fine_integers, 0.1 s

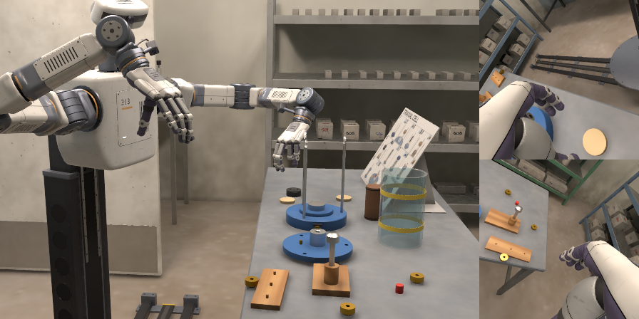R 496 -380 346, 0 0 -100, 100 0 0, 96, tips 15 -12 123, 21 106 124, 4 106 125, -13 107 122, -28 104 102. L 473 329 124, 4 -2 -100, 23 97 -1, 63, tips 15 -8 125, 24 -85 125, 6 -86 125, -10 -40 66, -21 -39 60. Base. Camera 1198 -1391 577, -45 86 -23, 89 46 0
49620,-37959,34596,-22217,-22210,4,9600,1494,-1204,12306,2111,10564,12424,395,10632,12533,-1254,10668,12163,-2811,10437,10222,47330,32909,12379,3602,30761,-227,6265,1499,-790,12454,2372,-8543,12540,588,-8568,12526,-1001,-3992,6626,-2149,-3927,5958,0,0,0

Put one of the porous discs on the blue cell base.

49625,-37986,34599,-22213,-22209,0,9600,1492,-1200,12307,2112,10562,12425,393,10631,12533,-1256,10666,12164,-2812,10435,10223,47353,32872,8324,5834,30322,-188,6268,1519,-807,12450,2369,-8564,12540,587,-8548,12530,-1005,-3994,6582,-2082,-3937,5885,1,0,1
